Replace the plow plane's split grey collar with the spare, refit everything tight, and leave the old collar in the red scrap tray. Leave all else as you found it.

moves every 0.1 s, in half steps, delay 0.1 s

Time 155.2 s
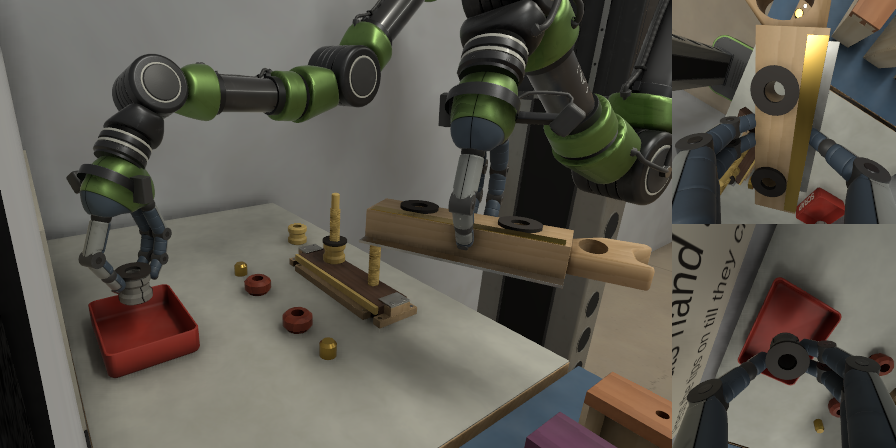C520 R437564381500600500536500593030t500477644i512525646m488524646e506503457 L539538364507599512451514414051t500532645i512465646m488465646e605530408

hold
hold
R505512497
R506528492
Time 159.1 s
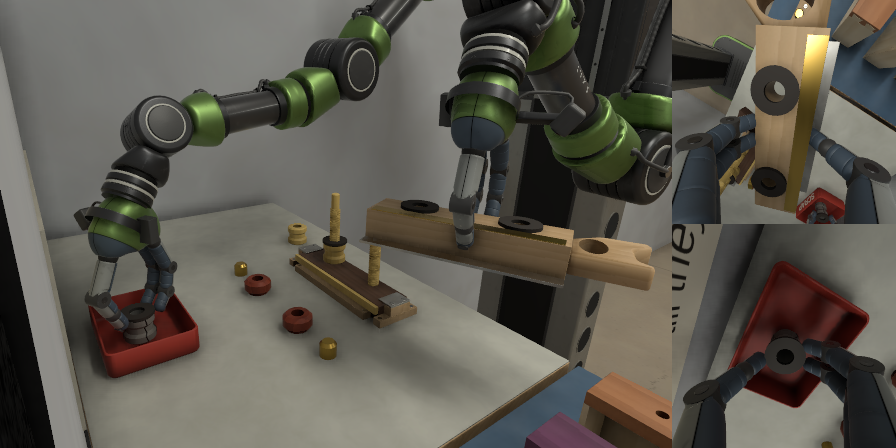C520 R438577379500600500536500593038t500473645i512528646m488527646e505501455 L539538364507599512451514414051t500532645i512465646m488465646e605530408

Rt500503499i500498499m500498499
Rt500507498i500494499m500496499
Rm500497499
R500488502t500507498i500494499m500496499
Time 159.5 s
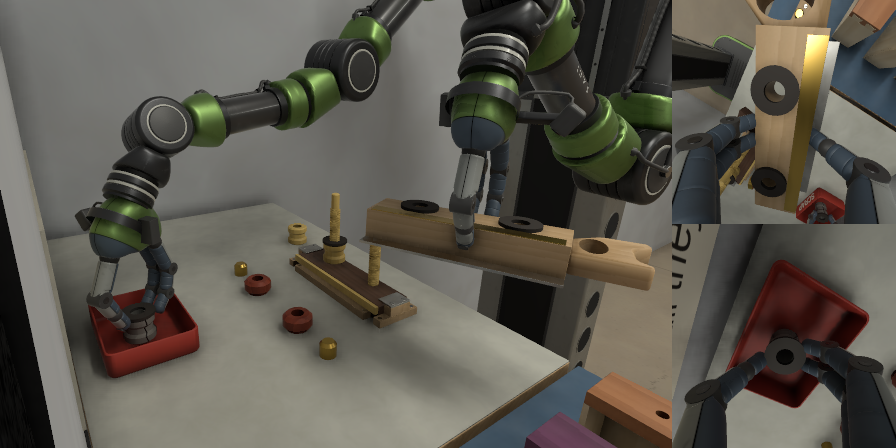C520 R438577379500600500536500593035t500474645i512527646m488525646e505501455 L539538364507599512451514414051t500532645i512465646m488465646e605530408

R500472502
R504444507i500493498
R507414513500498500500
R520408538500496500500
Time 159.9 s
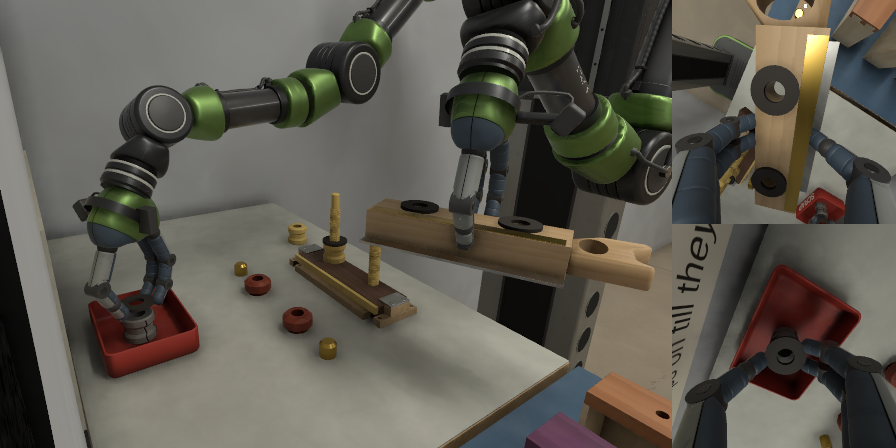C520 R438572379500600500536500593034t500475645i512527646m488525646e505502456 L539538364507599512451514414051t500532645i512465646m488465646e605530408

R538426575500492500500
R554454608500490500500t500508498i500492498m500494499
R565476628502488500500t500509498i500491498
R568488638502488500500t500510498m500493499
